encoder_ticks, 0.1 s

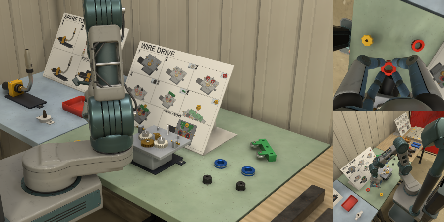R joints 29 -87 5 127 0 48 81, 362 174 919, 1 0 -100, 92 -39 0, 31, tips 0 -25 157, 25 0 157, 0 26 157, -25 0 157. Torso joints 575. Base. Camera -474 -1022 1631, 62 66 -42, 73 -68 -1
2377,1053,2108,3489,2051,2592,2972,31,0,-25,157,25,0,157,0,26,157,-25,0,157,575,0,0,2048

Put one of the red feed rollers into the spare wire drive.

2421,1071,2035,3487,2054,2671,2808,17,0,-13,152,7,0,149,0,7,149,-8,0,149,575,0,0,2048
